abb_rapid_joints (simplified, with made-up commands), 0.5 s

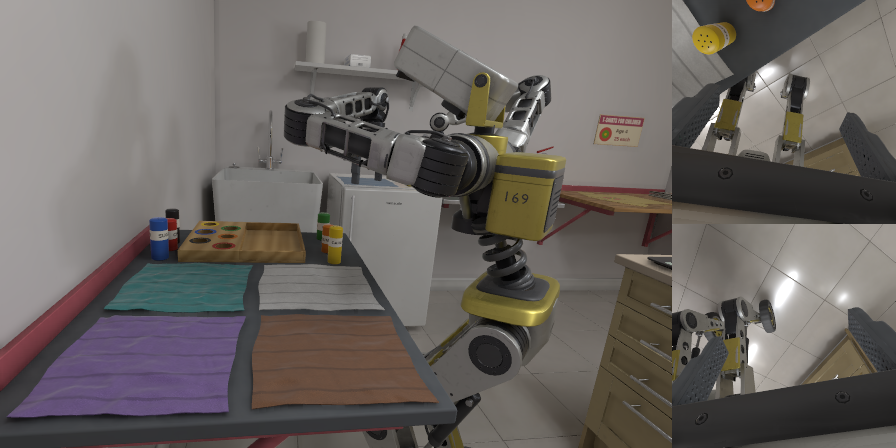R joints 10 132 -13 127 125 -67 21, 291 -363 183, 0 0 -100, 0 -100 0, 110. L joints 101 12 -76 102 -75 103 -87, 340 -17 224, 0 0 -100, 0 -100 0, 110. Torso joints 345. Base. Camera -223 916 363, 56 -79 -25, -81 -59 6
T_ROB_R: MoveAbsJ [9.9,132.0,-12.6,127.5,125.1,-66.8,21.5], v10, fine, tool0;
T_ROB_R: g_MoveTo 110.0;
T_ROB_L: MoveAbsJ [101.5,11.5,-76.0,101.8,-75.3,103.3,-86.6], v10, fine, tool0;
T_ROB_L: g_MoveTo 110.0;
Set_torso [344.6];
Set_base [0.0,0.0,0.0];

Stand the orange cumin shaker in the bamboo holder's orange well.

T_ROB_R: MoveAbsJ [9.5,132.0,-12.1,127.5,125.1,-66.7,21.7], v200, fine, tool0;
T_ROB_L: MoveAbsJ [101.5,11.7,-76.0,102.1,-75.3,103.3,-86.5], v150, fine, tool0;
Set_base [-0.2,0.1,9.5];
